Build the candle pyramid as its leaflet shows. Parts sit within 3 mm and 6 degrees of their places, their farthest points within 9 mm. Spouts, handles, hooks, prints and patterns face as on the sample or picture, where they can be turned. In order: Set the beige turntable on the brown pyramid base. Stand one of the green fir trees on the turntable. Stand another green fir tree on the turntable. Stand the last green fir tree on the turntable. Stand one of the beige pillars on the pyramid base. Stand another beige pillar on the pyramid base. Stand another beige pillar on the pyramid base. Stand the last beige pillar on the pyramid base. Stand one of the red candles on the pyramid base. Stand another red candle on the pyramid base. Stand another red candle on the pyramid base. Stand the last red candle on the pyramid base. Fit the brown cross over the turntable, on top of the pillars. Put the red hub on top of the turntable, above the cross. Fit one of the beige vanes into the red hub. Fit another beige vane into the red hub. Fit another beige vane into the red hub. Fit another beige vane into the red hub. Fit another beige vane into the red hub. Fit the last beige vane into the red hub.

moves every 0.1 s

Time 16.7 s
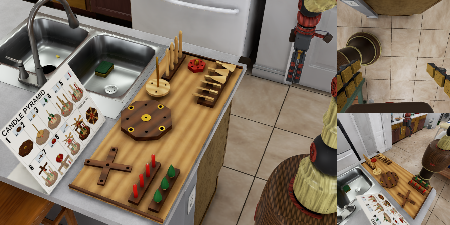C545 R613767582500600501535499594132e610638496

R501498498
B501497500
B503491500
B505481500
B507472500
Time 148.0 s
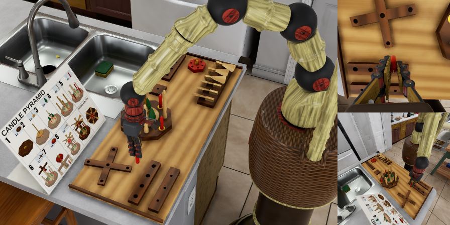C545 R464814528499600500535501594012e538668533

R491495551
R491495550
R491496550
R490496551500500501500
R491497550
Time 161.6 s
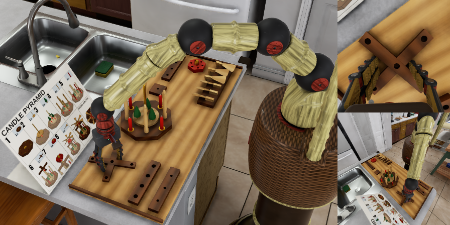C545 R438836532499600500583500555066e518697536

R502479501
R502467501500499501500
R503459503500497500500
R506452508500496500500
R509449515500496499500
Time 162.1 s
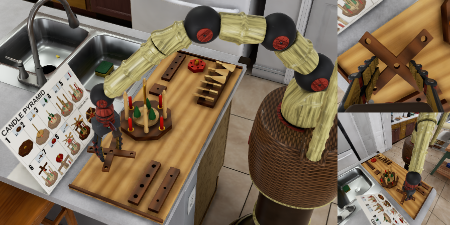C545 R439819533498600501581501558066e523684536

R514451523500496499500
R517456530500496499500
R521463536500496499500
R523468540500496499500
R525471542500496499500
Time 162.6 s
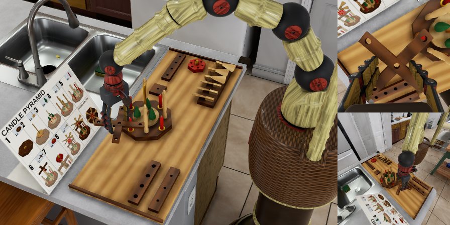C545 R448798550498600500577501564066e536667545

R525471543500496500500
R525472543500496500500
R525472543501496499500
R525473543501496499500
R524476542500496499500
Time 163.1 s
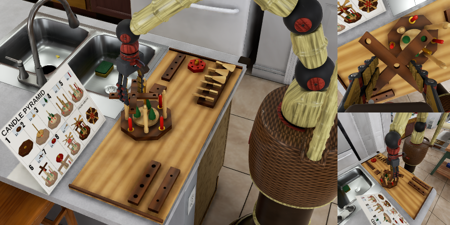C545 R460785570498600500572501570066e549655554

R523484539500497499500
R520493535501497499500
R514503523
R507509511501499500500
R503508503
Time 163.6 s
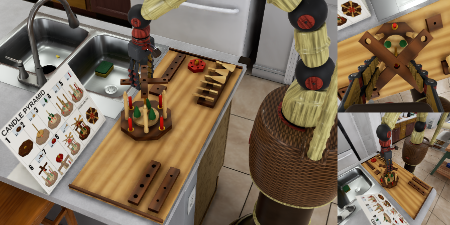C545 R470782587499600500568501573066e554653560

R502502501500499500500
hold
hold
hold
hold
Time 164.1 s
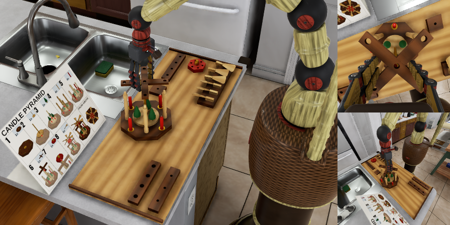C545 R470783587499600500567500574066e554653560

R500502501500501500500
R499505501
R500506501
R502506501
R503508501
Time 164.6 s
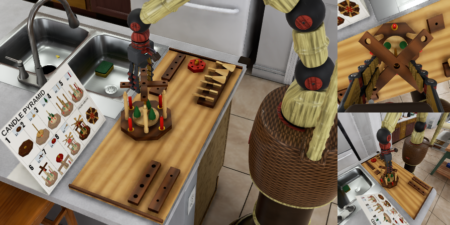C545 R469786587499600500568500573066e552655561

R502511501
R501513501
R501513500
R502510500
R502506500
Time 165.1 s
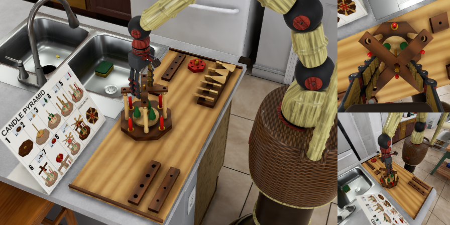C545 R469793587499600500568500573066e549658562

R503505501
R503506500500500500500
R503509500
R502511500
R503511500
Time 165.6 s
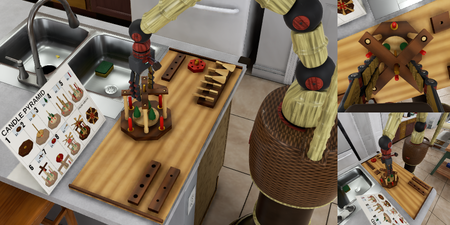C545 R470796587499600501568500573067e548660562

R504510500500500499500
R505510500
hold
R503506500
R502503501499500500500
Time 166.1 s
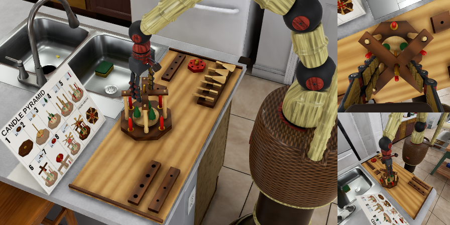C545 R470797587499600501568500573066e547660562

R502501501
R501500501
hold
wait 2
R502498501
hold
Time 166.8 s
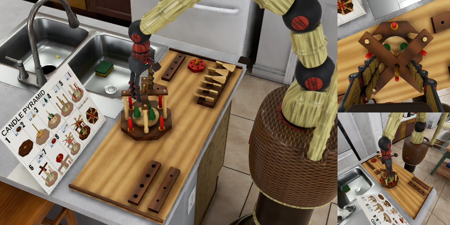C545 R469797587499600500568500573066e547660562

hold
hold
R502498500500500500514
hold
hold
hold
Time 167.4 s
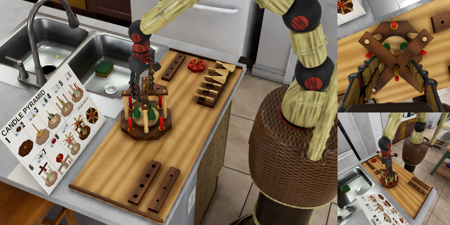C545 R470797587500600500568500573070e548660562

hold
hold
R501496501
R501489501
R503479503500500501460
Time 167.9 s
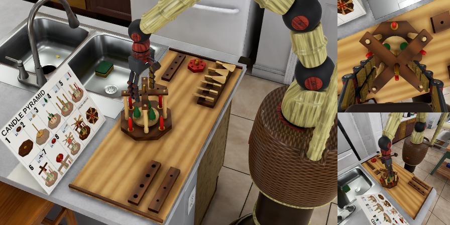C545 R469795587500600500568500573080e548659562

R507469509500500501460
R513467518500500500460
R520475531
R525488540500500499462
R528500545
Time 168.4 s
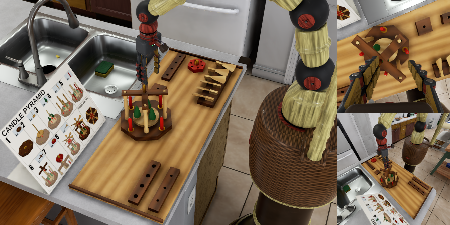C545 R477782599499600500568501573060e557652565

R528506545500500500500
R528508544
R528508544
R529509543
R529509543
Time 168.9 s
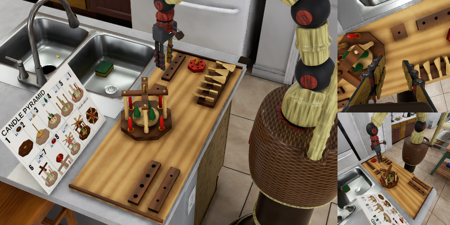C545 R492787623499600500568501573038e563653577

R528509544
R528509544
R528509543
R528508543
R528508542
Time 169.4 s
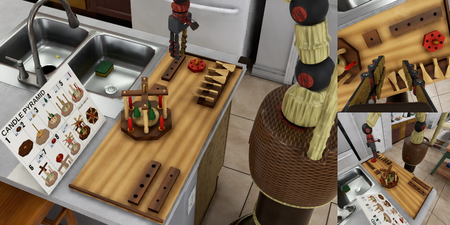C545 R506792645499600500568501573038e567657589

R528509542
R528510542
R526512541
R524516537
R521523531
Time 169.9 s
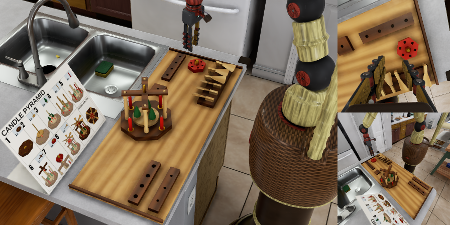C545 R523800670499600500568501573038e571665603

R516529524501500500500
R511534516
R507535509
R504532503
R502524500
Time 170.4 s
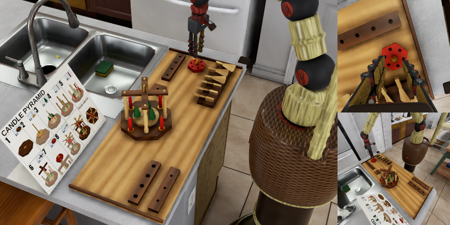C545 R528818679499600500568501573038e570677614

R501515498
hold
hold
hold
hold
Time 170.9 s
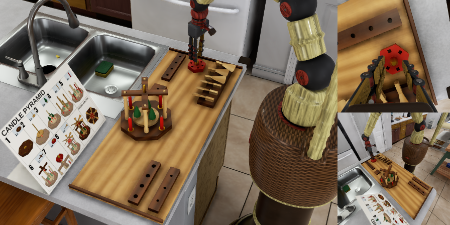C545 R528823679499600500568500573038e569679615

hold
hold
R500498498
R500498497
hold
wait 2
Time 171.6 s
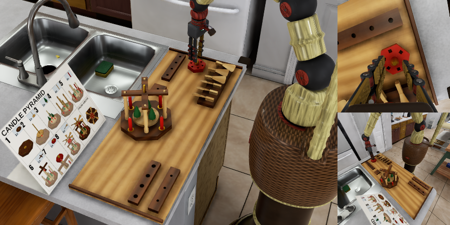C545 R528823678499600500568500573038e569679615

R503507498
R505515498
R504519498
R502515499
R501508498
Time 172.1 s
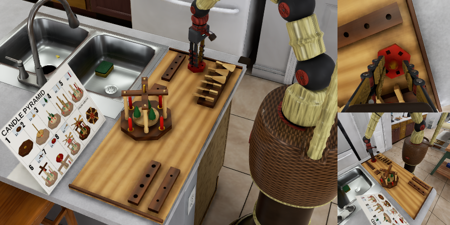C545 R529829678499600500568501573038e568684617

hold
hold
R501498499500500500462
hold
hold
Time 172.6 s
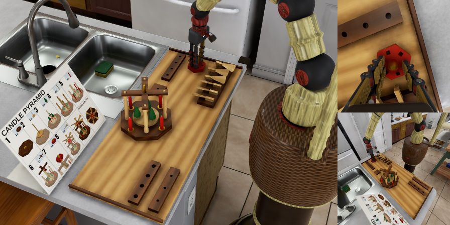C545 R529831678499600500568500573037e568684617

hold
hold
hold
R501498498
hold
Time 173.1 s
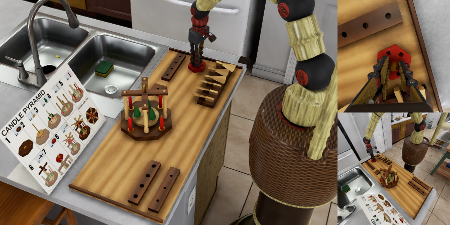C545 R529831678499600500568500573020e568684617

R500496498
R500489499
R500480498
R498471494500501500500
R494465487500503500500
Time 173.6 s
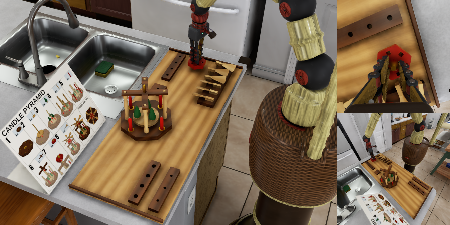C545 R529824677499600500569500573020e569679614

R487463476500504500500
R481466467499504500500
R477470460499504500500
R475473458499505500500
R475475458499505500500
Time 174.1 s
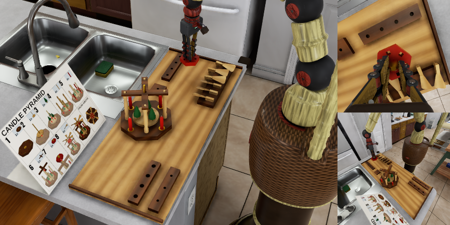C545 R519809663499600501574501568020e567666600

R475476458499504500500
R475476458499504500500
R475476457499505500500
R475476457500505500500
R475476457500505500500
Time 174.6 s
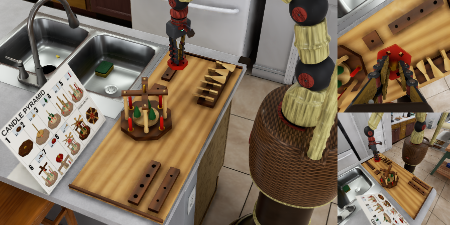C545 R503795638499600501580500560020e564657585

R475476457499505500500
R475476458499504500500
R475476458499504500500
R475475458499505500500
R475476458499505501500
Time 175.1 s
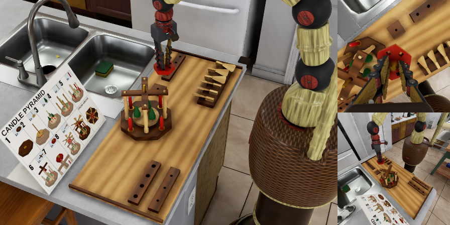C545 R489783616500600501585500553020e563651572

R475476458499505501500
R476477459499504500500
R476479460499504500500
R478488463499504500500
R481496468500504501500
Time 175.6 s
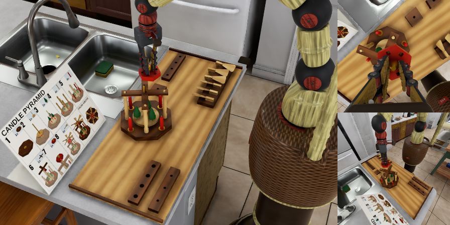C545 R475773594499600500589500546020e560649562

R488506480
R495511491499502500500
R500508498499501500500
hold
hold
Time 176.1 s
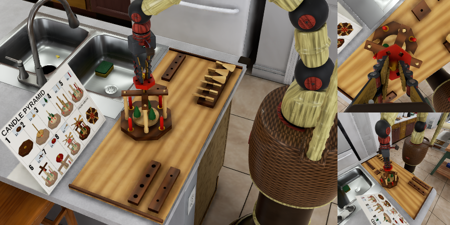C545 R471777588499600500590501543020e556651560

hold
hold
hold
R502499503
hold
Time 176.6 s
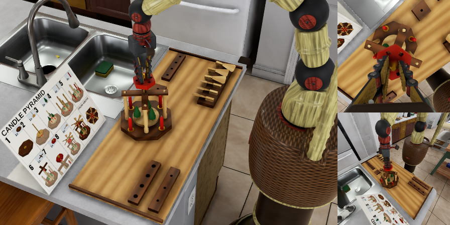C545 R471776588499600500590501543020e556651560

hold
hold
hold
R501502500
R500506500
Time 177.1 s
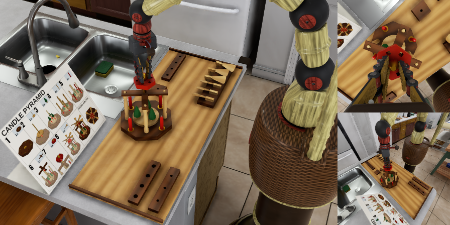C545 R471778588499600500590501543020e556651560

R501508500
R501506501
R502506501
R503507501
R503508500
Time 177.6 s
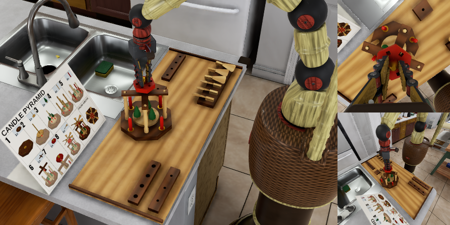C545 R471782588499600500590501543020e554653561

R503509500
R503510500
R503510500
R503507500
R504504500
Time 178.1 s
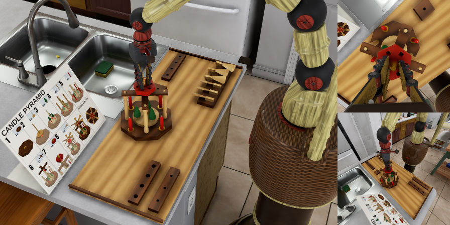C545 R471785588499600500590501543020e553654561

R503502500
R502500501
R502499501
R502498501
hold
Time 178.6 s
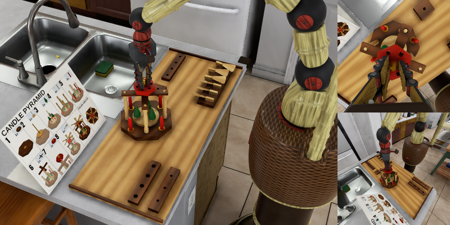C545 R471785588499600500590501543020e553654561

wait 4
R502498500
hold
hold
R502498501
R502498501500500500513
hold
hold
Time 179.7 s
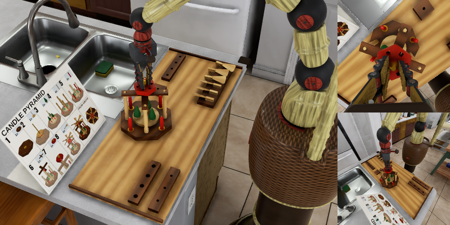C545 R471785588499600500590501543020e553654561

hold
hold
hold
R501497501
R501490501
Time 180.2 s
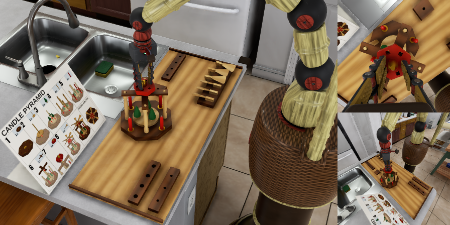C545 R471784588499600500590500543033e553654561

R503481501500499501493
R508472503500496501500
R515470507500494500500
R525479514500493500500
R535494519499492499500
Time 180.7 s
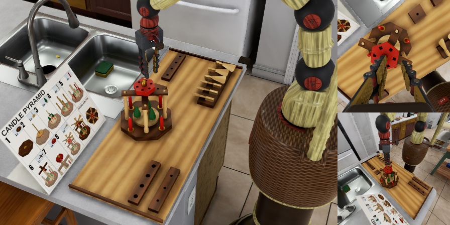C545 R479773592498600500586501552028e562647560

R541509523499491499500
R542518524500491499500
R542522523501491500500
R542522522501490500500
R543522522500490500500
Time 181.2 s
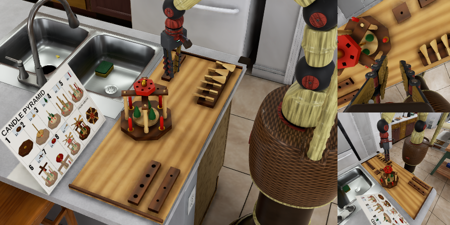C545 R501784604498600500575501566026e571645565

R543522522500491500500
R542523522501491499500
R542523522501490499500
R542522522501490500500
R542522522501491500500
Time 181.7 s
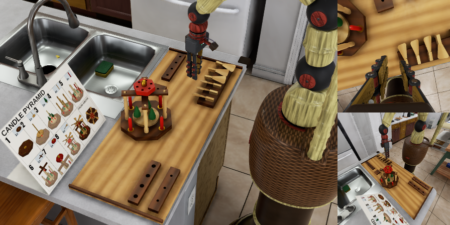C545 R524797616498600500562501578026e577647572

R540523521501491500500
R538525520500491499500
R534529517500491499500
R528532514501492500500
R521533510501492500500
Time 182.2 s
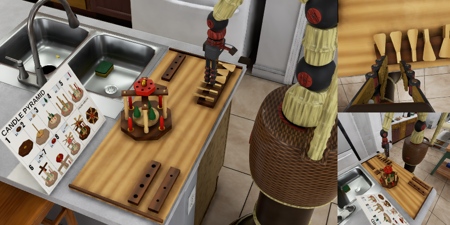C545 R542813625498600499548502588026e579653583

R514532506501493500500
R507527503501495499500
R503518500501497499500
R501508499501498500500
hold
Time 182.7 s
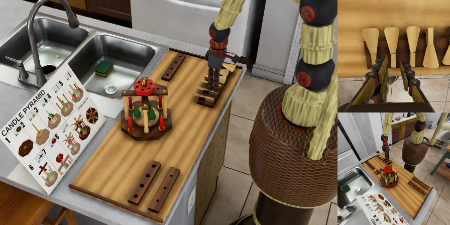C545 R545824627499600500542501591026e575661591

hold
hold
hold
R500499499
R500499498
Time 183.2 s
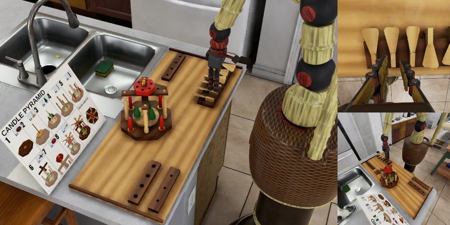C545 R545824627499600500542501591026e575661590

R499499497
hold
hold
hold
R503506498
